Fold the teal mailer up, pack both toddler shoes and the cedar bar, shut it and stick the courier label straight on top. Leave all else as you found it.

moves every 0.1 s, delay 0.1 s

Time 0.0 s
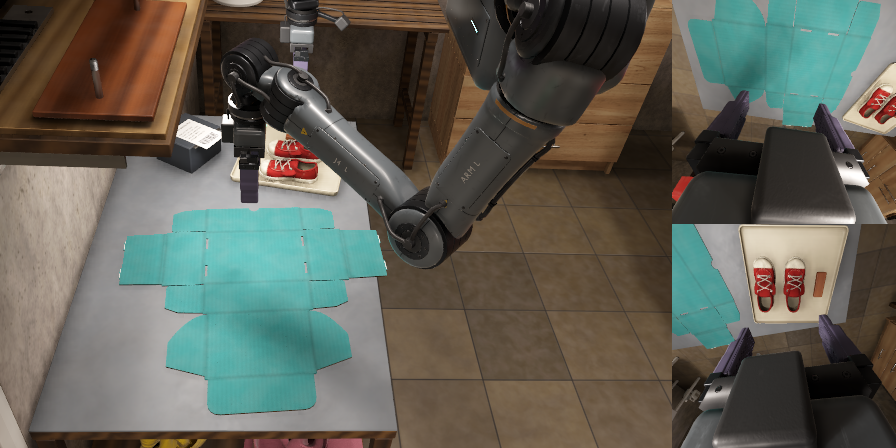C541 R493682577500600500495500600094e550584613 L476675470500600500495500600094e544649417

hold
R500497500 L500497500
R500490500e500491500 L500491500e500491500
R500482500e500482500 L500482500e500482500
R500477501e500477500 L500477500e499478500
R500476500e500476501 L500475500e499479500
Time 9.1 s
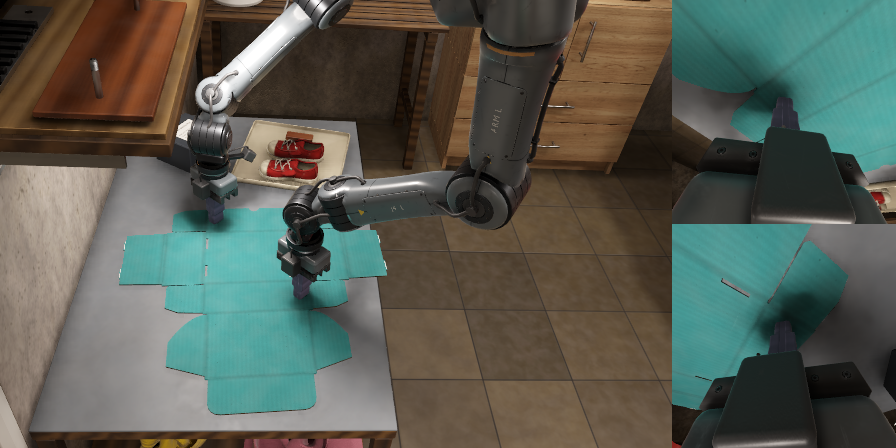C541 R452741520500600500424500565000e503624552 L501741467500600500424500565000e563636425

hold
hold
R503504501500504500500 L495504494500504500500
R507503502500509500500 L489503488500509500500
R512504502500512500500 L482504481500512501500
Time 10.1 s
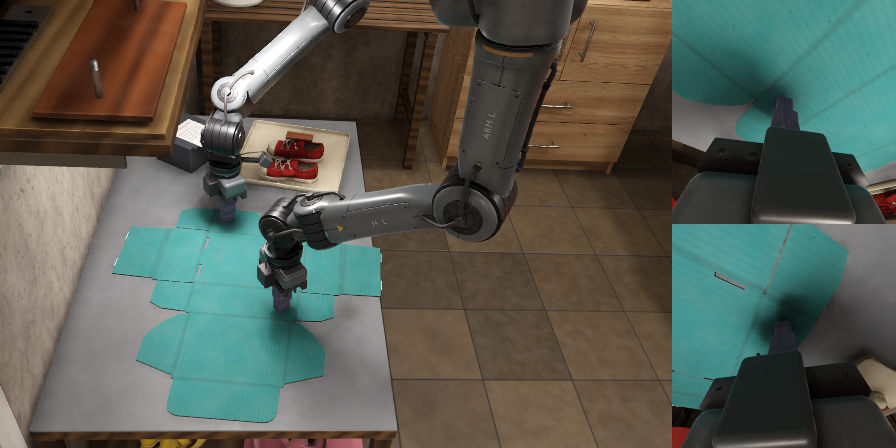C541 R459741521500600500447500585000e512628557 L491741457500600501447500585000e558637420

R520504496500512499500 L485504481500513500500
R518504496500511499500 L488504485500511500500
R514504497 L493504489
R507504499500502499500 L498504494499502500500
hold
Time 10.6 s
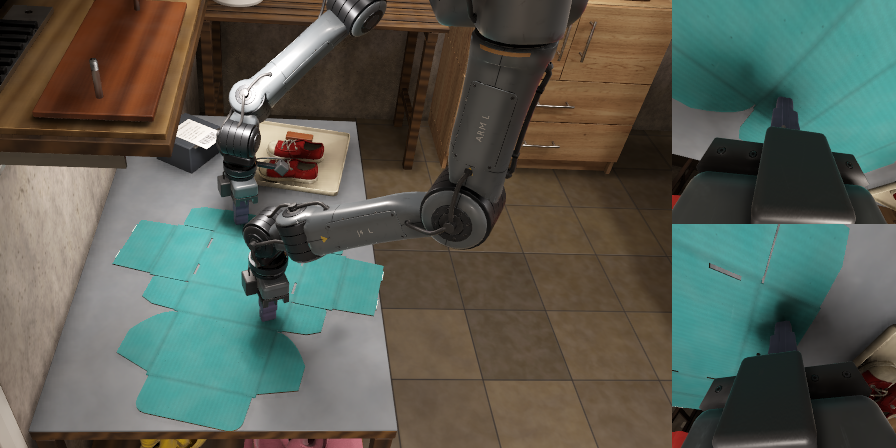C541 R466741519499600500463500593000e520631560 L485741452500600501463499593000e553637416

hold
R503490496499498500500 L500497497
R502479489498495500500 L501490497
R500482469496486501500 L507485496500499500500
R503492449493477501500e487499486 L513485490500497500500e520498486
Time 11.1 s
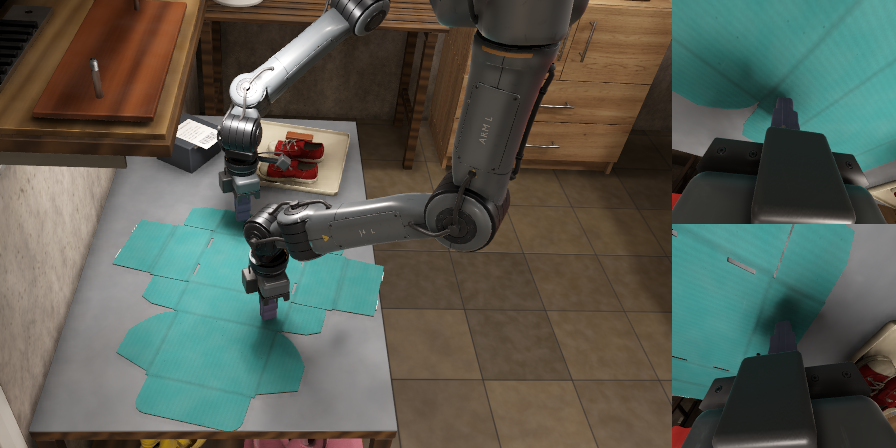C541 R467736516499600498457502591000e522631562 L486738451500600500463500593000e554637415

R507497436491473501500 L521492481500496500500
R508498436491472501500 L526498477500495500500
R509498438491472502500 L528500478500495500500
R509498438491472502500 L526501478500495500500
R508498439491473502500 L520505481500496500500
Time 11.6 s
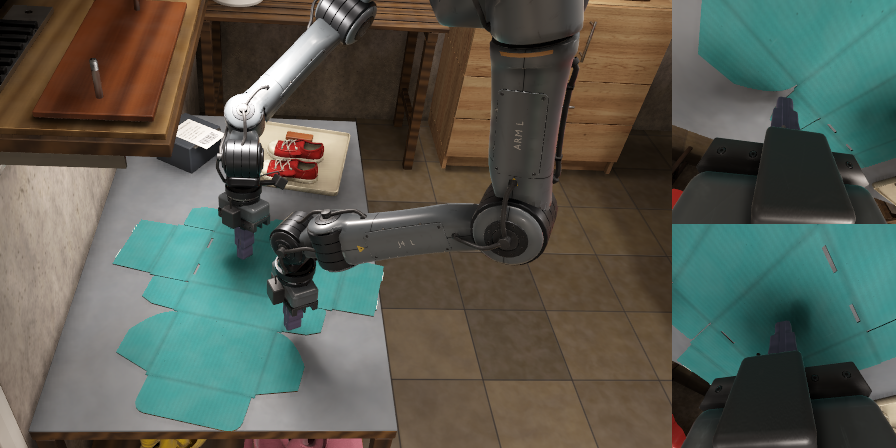C541 R471734486502599484421512560000e515630550 L497735442500600500456500590000e568635407

R507500444492476501500 L514510486500497500500
R505509465495484501500 L508512493
R502517484498492501500 L503512498
R501515497 L500509502
R500508499 L499506501
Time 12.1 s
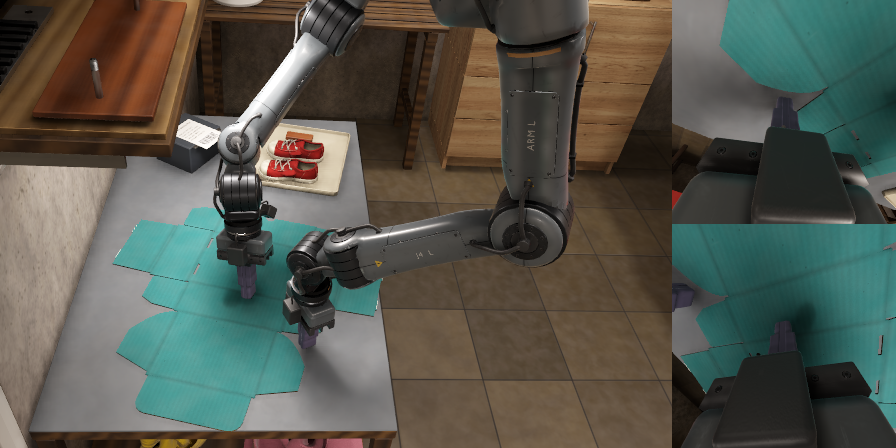C541 R475739462508596474405515526000e508627530 L505741436500600500452500588000e573634406

R500506501 L500505500
R500504500 L501504500
R500503500
hold
R500502500499500500500
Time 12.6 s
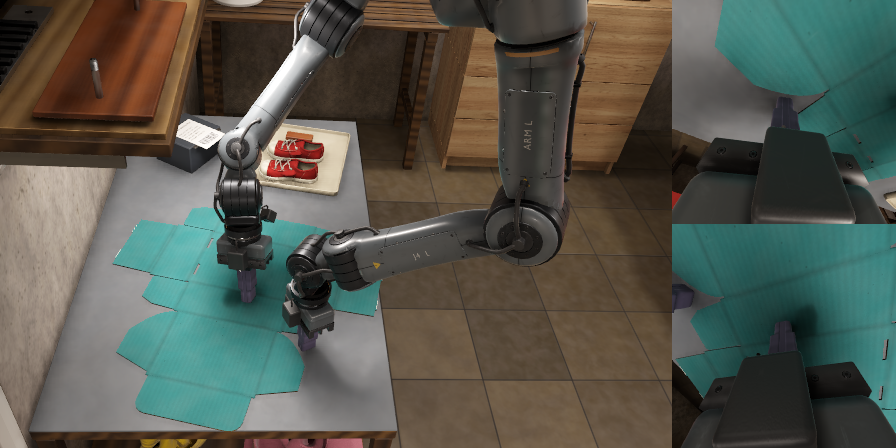C541 R475740462508596474405515526000e508626526 L505742436500600500452500588000e572634406

hold
hold
L497501499
R500503500500501500500 L494500497500501500500
R499503500500505500500 L488500493500505501500
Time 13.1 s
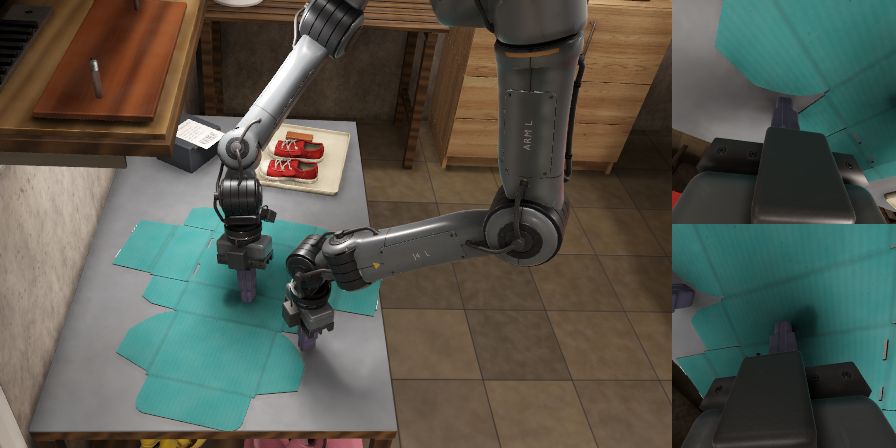C541 R475740462508596474405515526000e507626526 L504742436501600500452500588000e571634406

R498503500500510500500 L485500489500510500500
R498503500500515500500 L480500485500514500500
R499503500500518500500 L474500482500517501500
R499504501500519500500 L471500484500518501500
R500504502500519499500 L476500489500519500500
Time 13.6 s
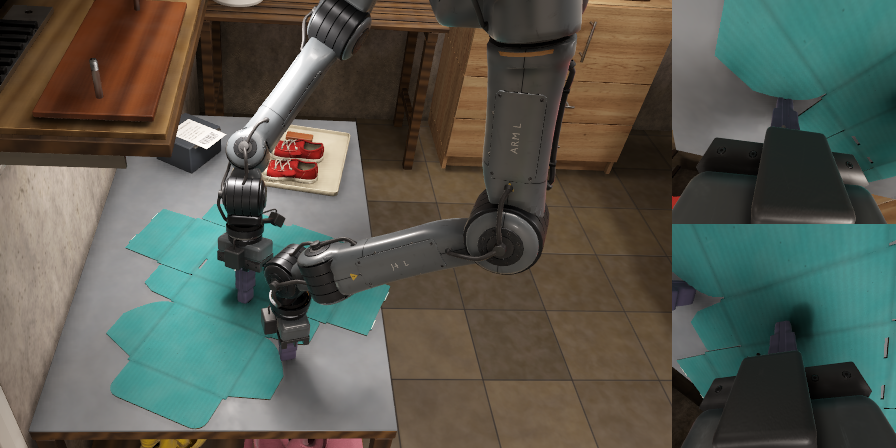C541 R474740461501596472413515548000e511628529 L495742429500600500475500597000e564635403

R501504503500519499500 L472500490500519501500
R500504502500520499500 L467500490500518501500
R499504502500520500500 L470501493500519500500
R500504503500519500500 L475500497500519500500
R502504503500519499500 L472501498500519501500
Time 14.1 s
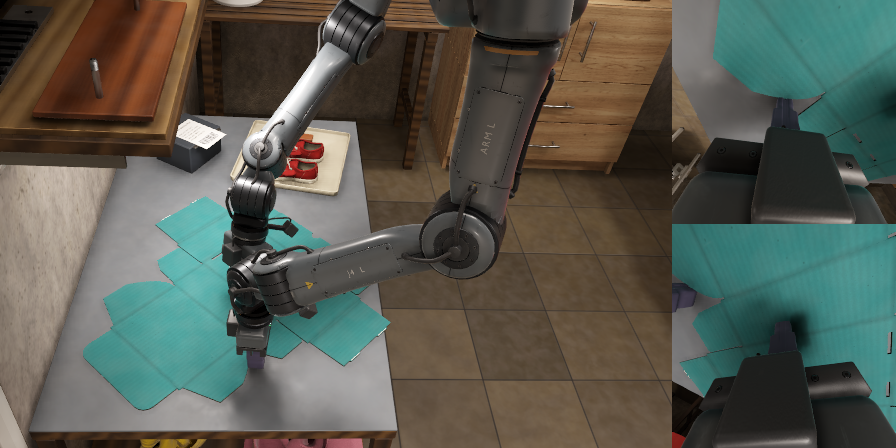C541 R472740461491596473436515575000e519632532 L482742424502600500511500599000e550635399

R500504503500519499500 L467500500500518501500
R500504503500520499500e508502497 L469500502500518501500
R501504503500520499500e508501496 L471501505500519501500
R501504503500519499500e509502494 L472501507500519501500
R501500500500498500500 L502501500500500500510
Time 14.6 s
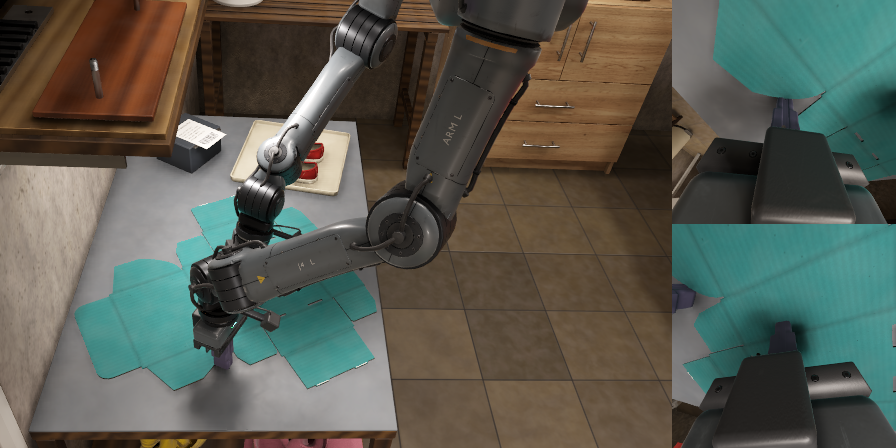C541 R471740462483596478467515593000e524633532 L468742424501600500539500592000e533633400

L502501500500501499505
L500500500
hold
hold
hold
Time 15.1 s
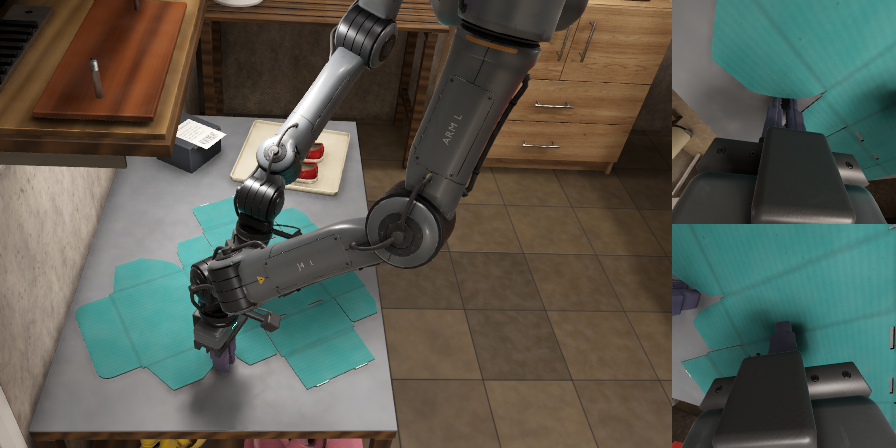C541 R471740462484596477462515591000e524633532 L468742424501600500540500592005e533633400

R500503500 L500499499500496501500
R500504500500501500500 L499499499500493502500
R500504500500504500500 L495500500500498501500
R500504501500506500500 L490500502500504501500
R500504501500509500500 L485499504500509501500
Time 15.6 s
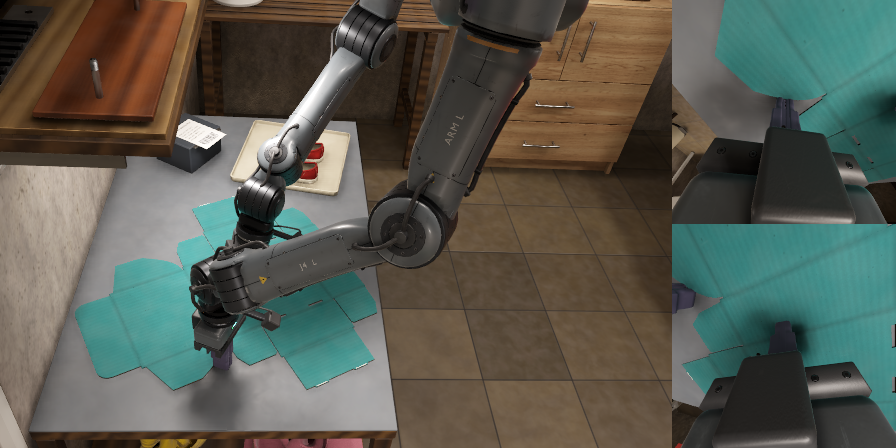C541 R471740462483596478465515593000e524633531 L467742424500600500537500593000e533633400

R501504501500512500500 L483499506500511500500
R501504501500512500500 L481499507500512500500
R501504502500512500500 L481499508500513501500
R501504502500513500500 L482499509501513501500
R501504502499513499500 L483499509501512500500
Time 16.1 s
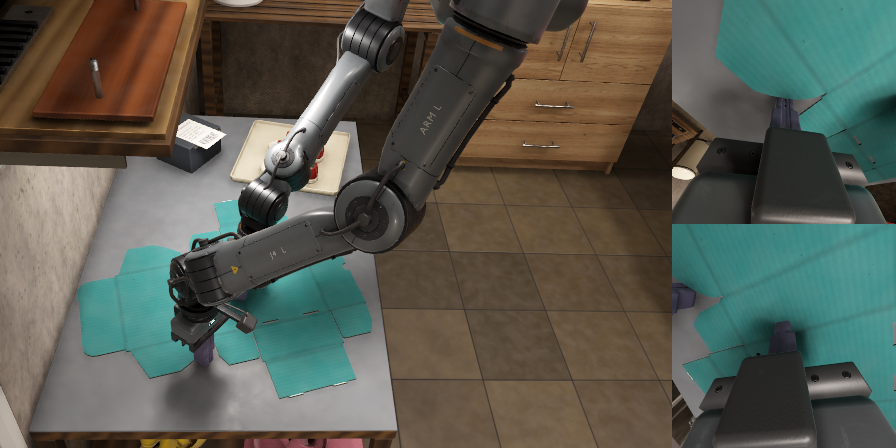C541 R470740462478596482483515597000e527634530 L459742425500600499554501584000e523630403

R501504501499512499500 L483499510500512500500
R501504502500512500500 L483499511500512501500
R502504502500511500500 L486499510501511500500
R502504501500509500500 L490500508501509500500
L493500506
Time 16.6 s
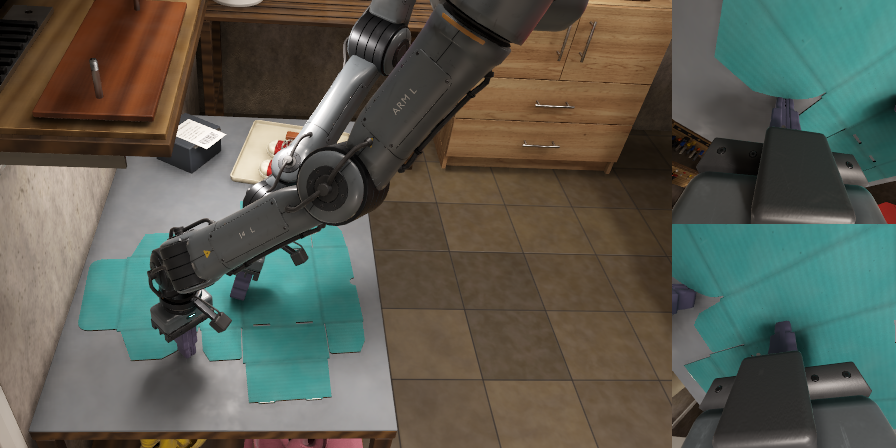C541 R470740463475596487507515599000e530634527 L450742430500600500572500570000e511626409

hold
hold
hold
R501503501 L502498499
R501500501 L504496497
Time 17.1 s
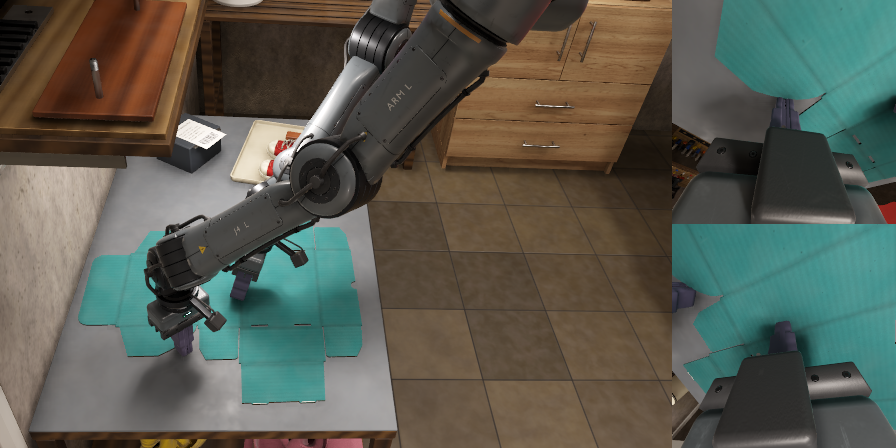C541 R470740463474596488509515598000e530634526 L449742431500600500573500568000e509624411

R501488502 L505491496
R501477507500500499500 L504485497500498500500
R500481527502499497500 L509485497500491500500
R500491549503497494500e510504537 L516488496500483500500
R500498560504496493500 L521493497500477500500
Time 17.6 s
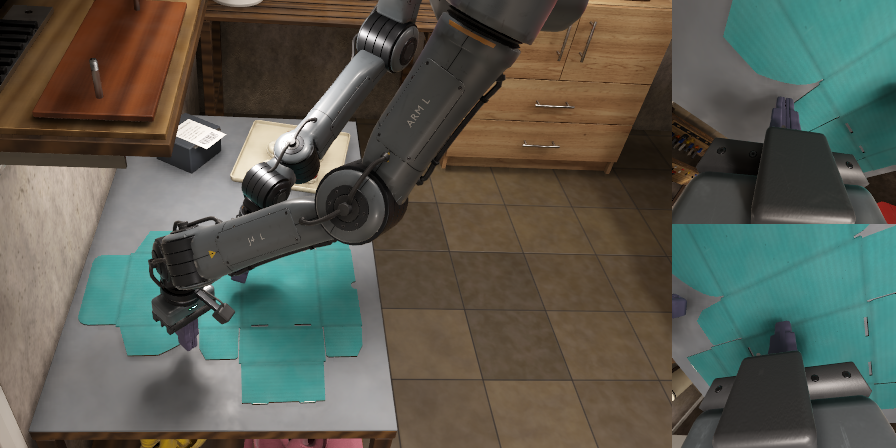C541 R470733471478597489508513599000e535636534 L453735429499600500567501575000e517628404

R500500562504496493500 L522498498500474500500
R500501560504496493500 L522500496500473500500
R500502560504496493500 L523501496500473500500
R500502559504496493500 L521500498500475500500
R500501556504497493500 L518500498500477500500
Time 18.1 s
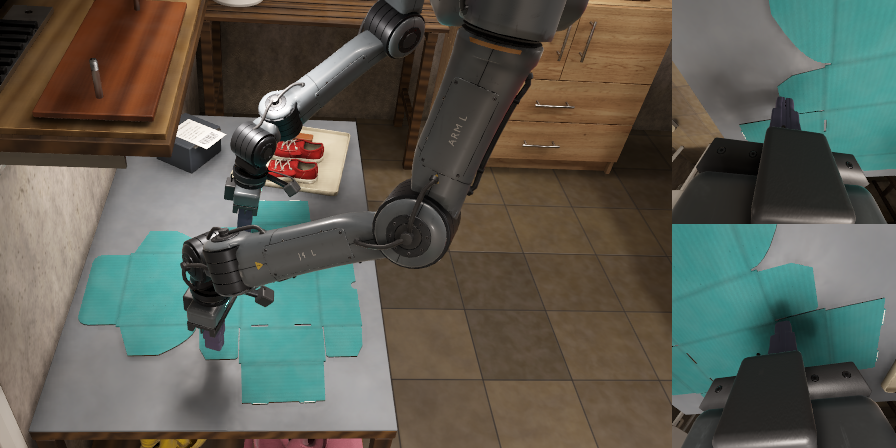C541 R469733505492600496501505600000e539636551 L465734427499600500523501597000e535633401

R500501547503498494500 L514500498500482500500
R500501535502498495500 L511501498500487500500
R500501520 L506500499500492500500
R500500506501499499500
R500500500 L500500500
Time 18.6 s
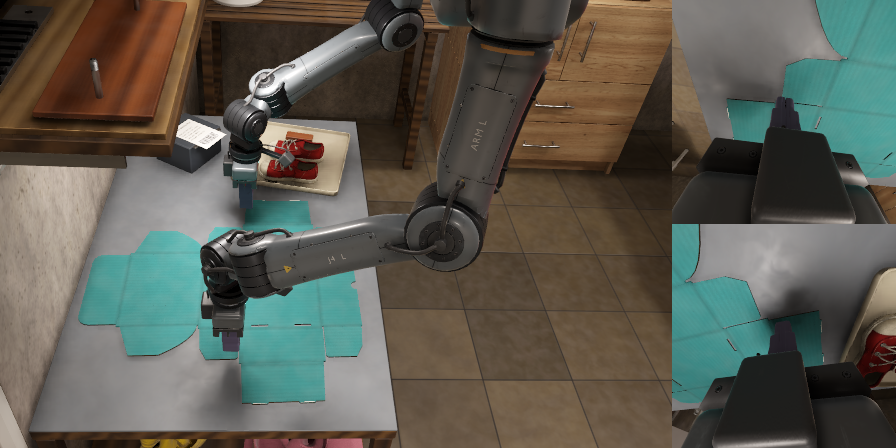C541 R468734524500600500498500600000e539635556 L471734427499600500497500600000e545635403

hold
B501500501
B508500509
B518500520
B522500524
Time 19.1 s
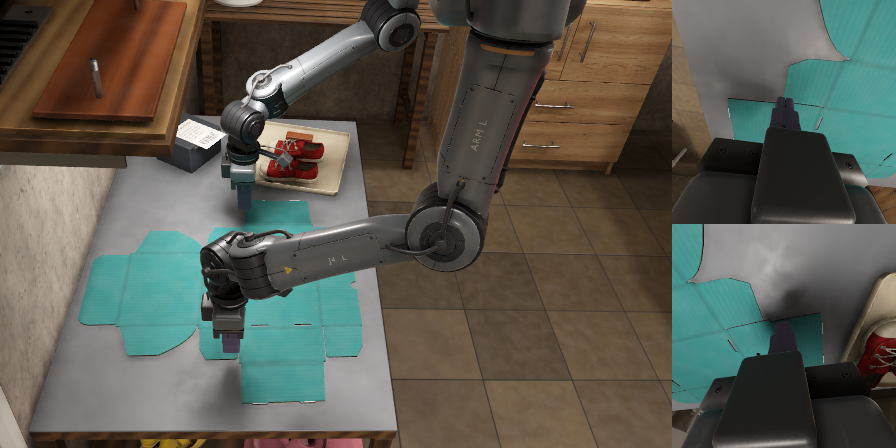C541 R467734523500600500496500600000e537635556 L471734426500600499496501600000e545635402

B515500516
hold
hold
hold
hold
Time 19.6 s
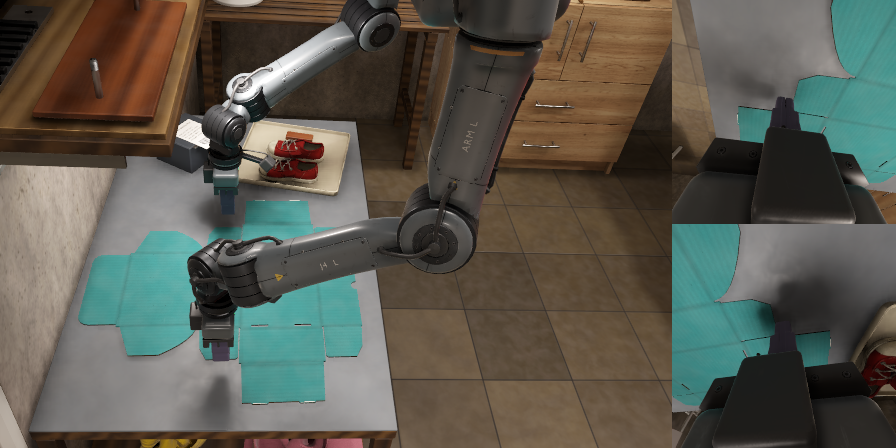C541 R459734518500600500491500600000e527635554 L468734422500600499491501600000e542635401

hold
hold
hold
hold
R501506500 L499505501
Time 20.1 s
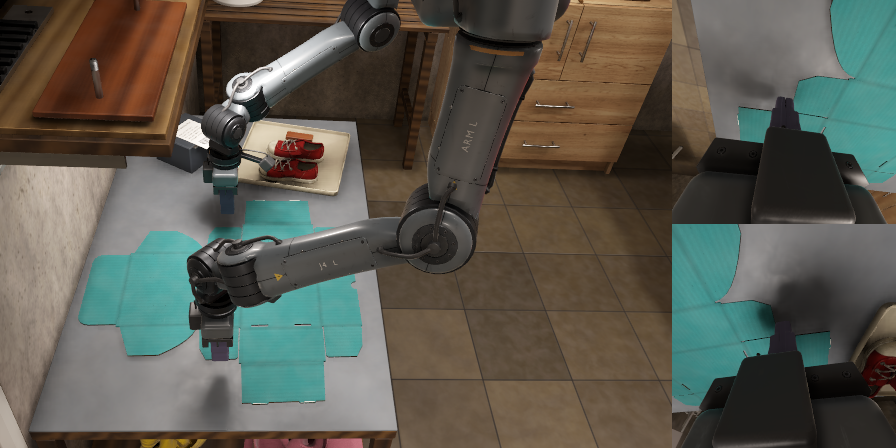C541 R459734518500600500492500600000e527635554 L467734422500600499491501600000e542635401

R501511501 L499511501501501499500
R500512501 L499512501
R500511500 L499511500500500500500
R500510500 L500510500
R501509501 L500508500
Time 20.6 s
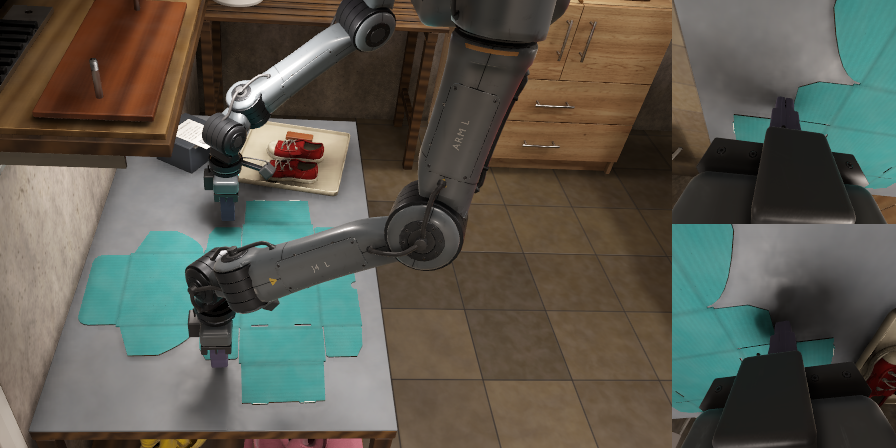C541 R459739518500600500492500600000e525635554 L467739422500600500492500600000e539635402

R500507500 L500507500
R500506500 L501506500
R500505500 L501505500
R500504500 L499504500
R500505500
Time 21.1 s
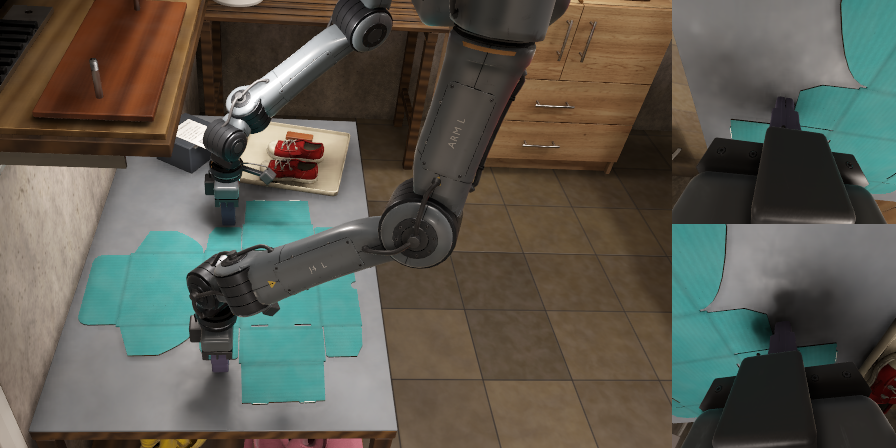C541 R459742519500600500492500600000e523635553 L467742422500600500492500600000e537635403

hold
hold
R500503496 L499503504
R500501492 L499501508
R500501490 L499501510
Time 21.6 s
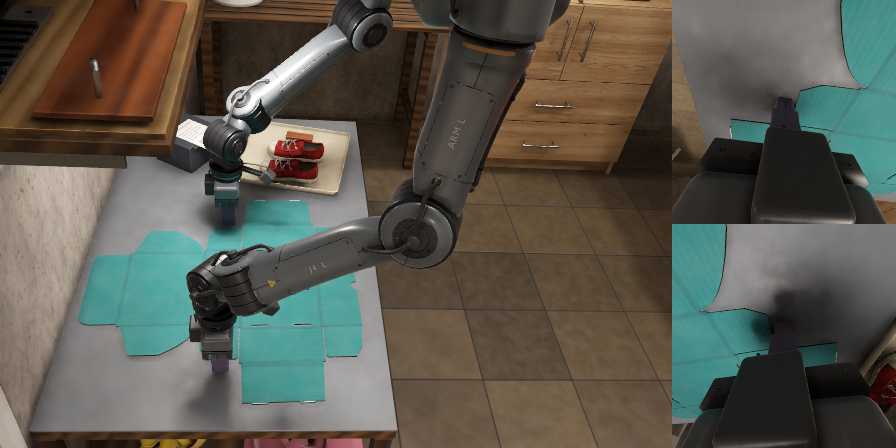C541 R459742519500600501492499600000e523635553 L467742422500600499491501600000e537635403

R500500490 L499500507
R500499494 L500499505
R500496495 L500496504
R500491494 L499491505
R501486494 L499486506
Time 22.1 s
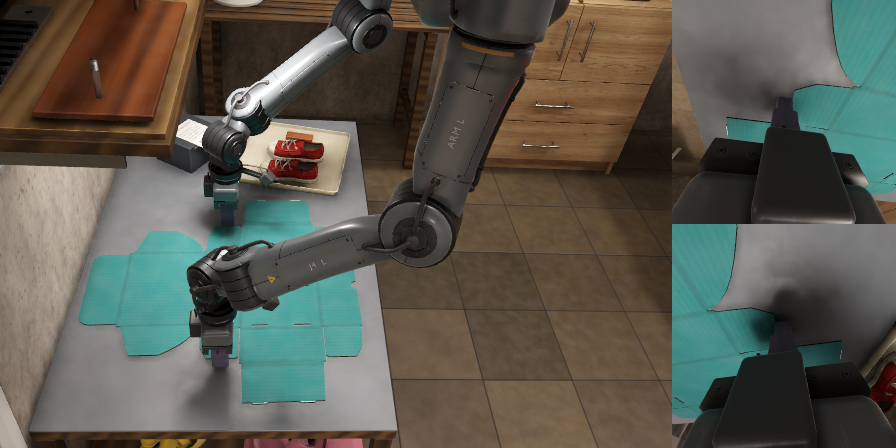C541 R459741517500600501492499600000e523635552 L467741424500600499491501600000e537635404

R500483492 L500484508
R501483490 L500483510
R501484488 L500483512
R501487489 L500487512
R500498498 L500498502
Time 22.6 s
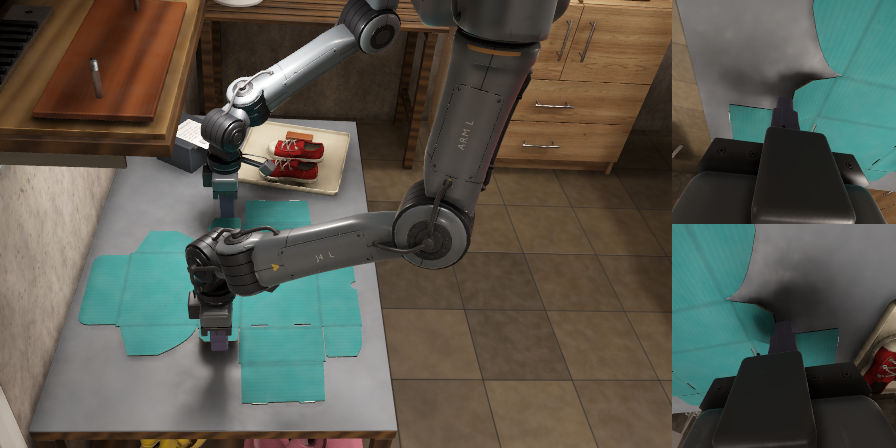C541 R459732514500600501492499600000e527636553 L466732427500600499492501600000e541635404

R500510508 L501510492
R500522513 L501522488
R500528512 L500528489
R499519505 L500520495
R500507496 L499507503
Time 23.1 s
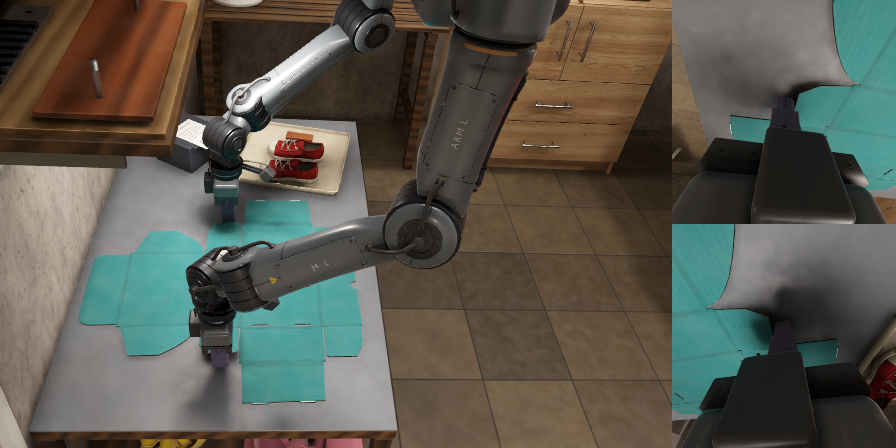C541 R459741518500600500492500600000e524635553 L467741422500600500492500600000e538635403

R501501493 L500501506
R501498494 L500498506
R500492495 L500492506
R500487493 L500487507
R500484491 L500484509
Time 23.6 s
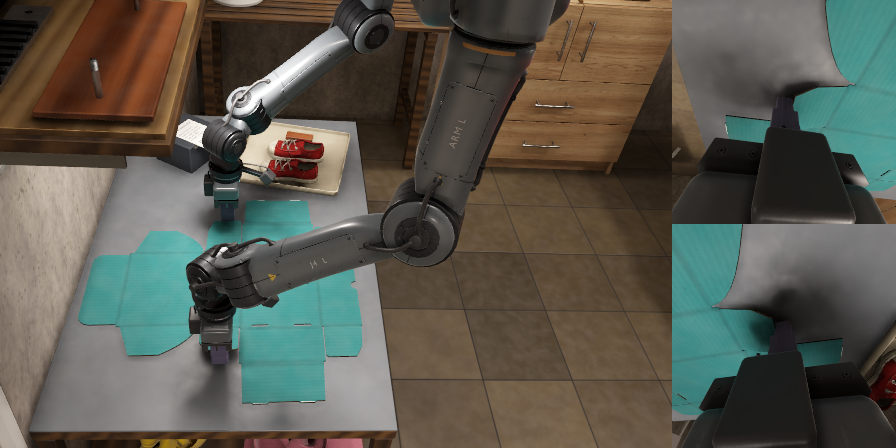C541 R459739515500600501492499600000e524635552 L466739425500600500492500600000e537635404

R500483489 L500483511
R501483485 L500484515
R501484481499500500500 L500485519501500500500
R501486476495500500500 L499486525504500500500
R501490471492500500500 L499489529508500500500
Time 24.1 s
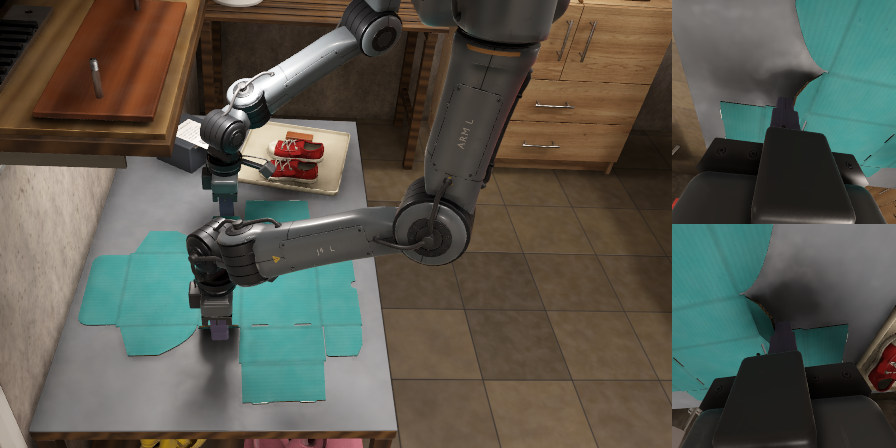C541 R459730508500600499491501600000e528636550 L466730432500600501491499600000e542636406

R502495470490500500500 L499494531510500501500
R502500469489500500500 L499500530511500501500
R502507471489500499500 L499507528512500500500
R502512474490500499500e492500488 L499512526510501500500
R501516479496500500500 L498516522
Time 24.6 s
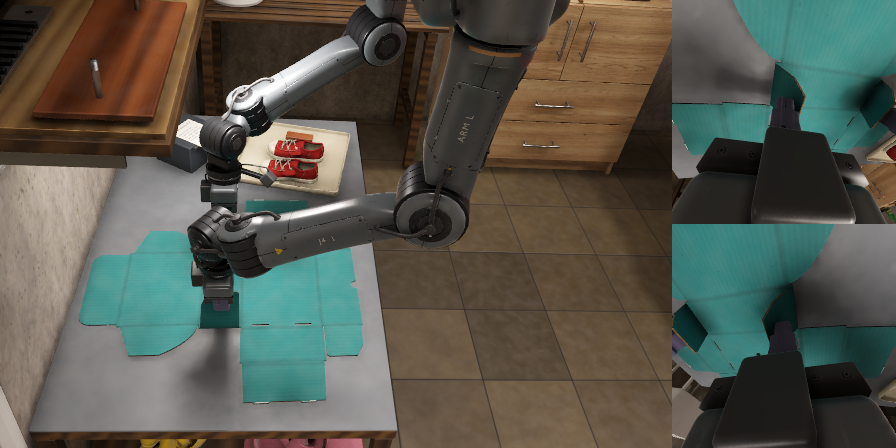C541 R461730492502598480492520598000e530637542 L465730448499598520492480598000e542637415

R500518484502500500500 L499518517498500500500
R500517489504500500500 L499517510496500500500
R500513494503500501500 L500514506496500500500
R501507497 L500508502
R501500500 L501500500500500500500
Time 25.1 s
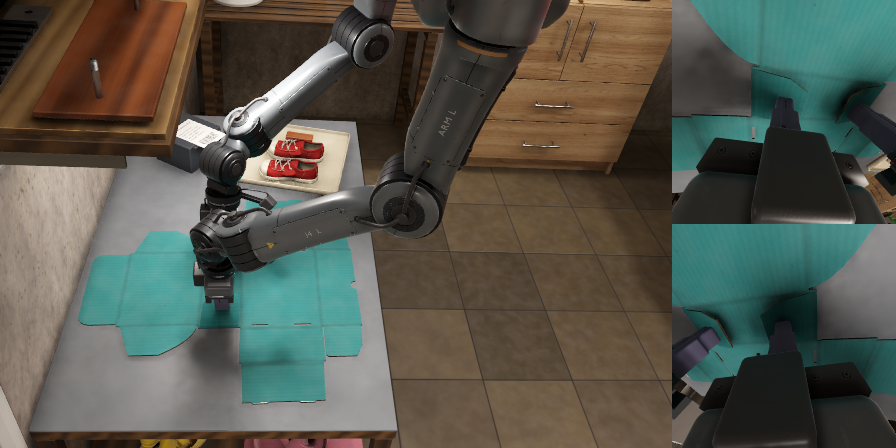C541 R461739485501598482491518598000e523636538 L464739455499598517492483598000e535636418

R500487505497500499500 L501486495503500500500
R500475512495500499500 L501475488505500500500e517502491
R499472524501500500500 L501473476499500500500
R498476534509500501500 L501476465491500500500
R498488541512500501500 L502487460488500499500
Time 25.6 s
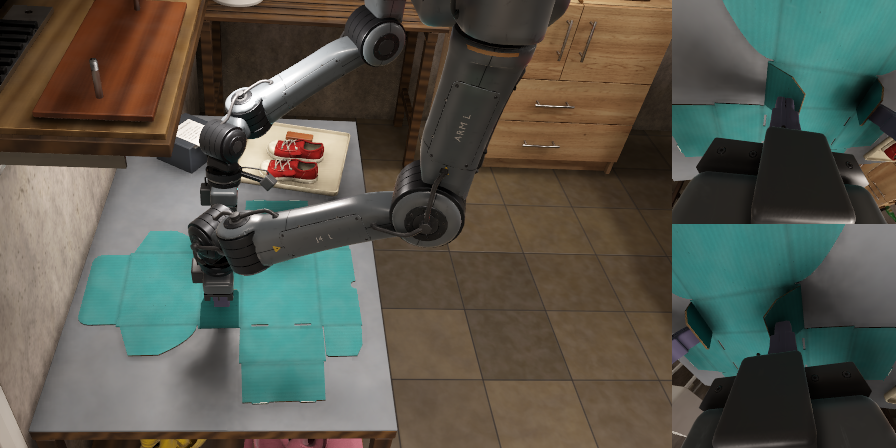C541 R461729493501598482492518598000e529637541 L465729447499598518492482598000e541637415

R500499544512500500500 L504499457488500499500
R508505548509500500500 L513505453491500500500
R518507552505500500500 L523507450495500500500
R527510555 L532509448
R528511554502500500500 L533511449499500500500
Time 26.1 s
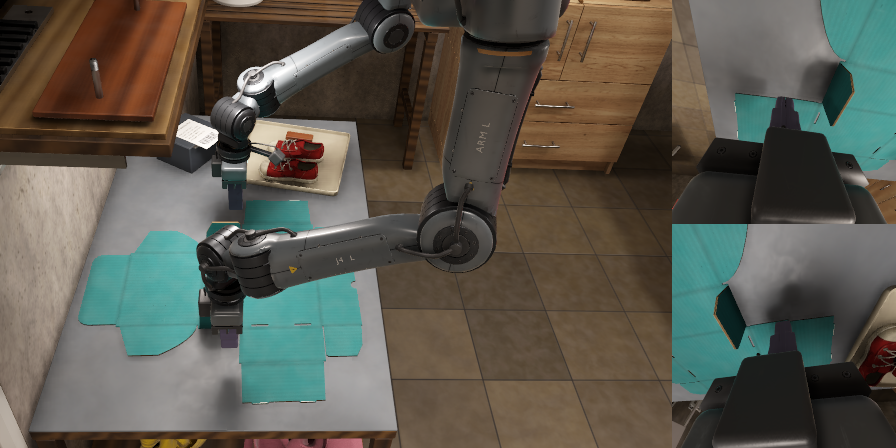C541 R463728516500600498492502600000e535636555 L471729425500600502492498600000e549636403

R531515547 L536516455498500500500
R536520538e522490527 L540520465
R535520529 L538520476
R528516520 L529516484
R514509510 L515509491
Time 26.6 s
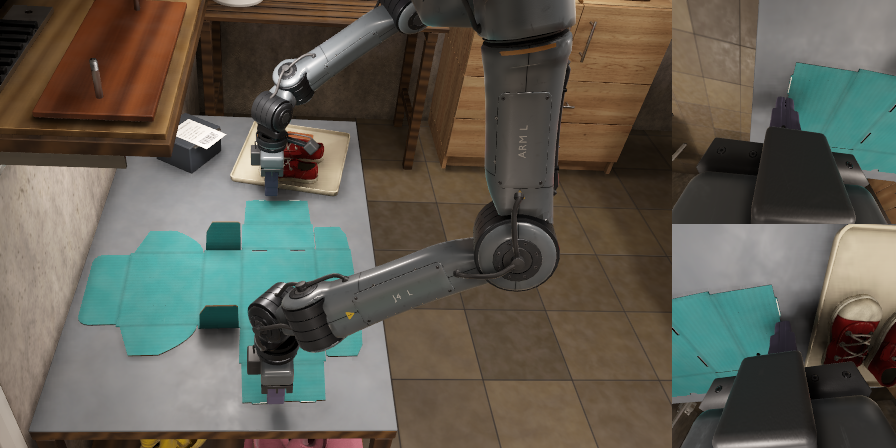C541 R482738542500600500492500600000e547631569 L494738403500600500492500600000e564632392

R504503503
hold
hold
hold
hold
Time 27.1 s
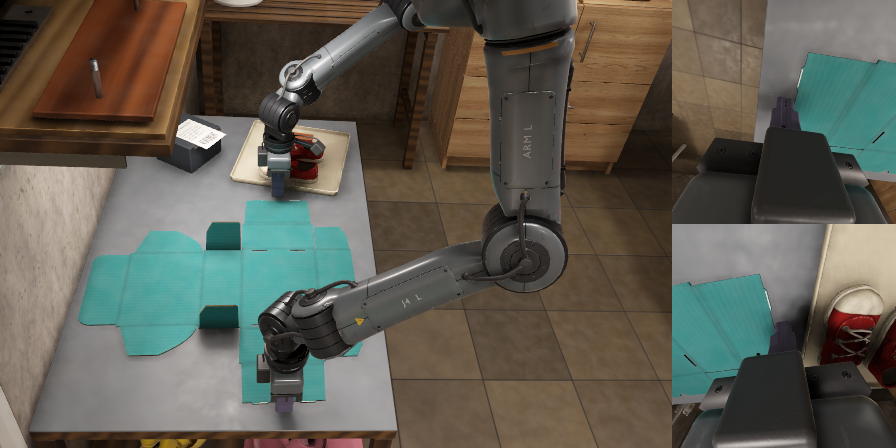C541 R484740543500600500492500600000e549630571 L496740402500600500492500600000e566631391

R500504500 L500504500
R500507500 L500507500
R500506497 L499505503
R500503495 L499503505
R501501495 L500502505
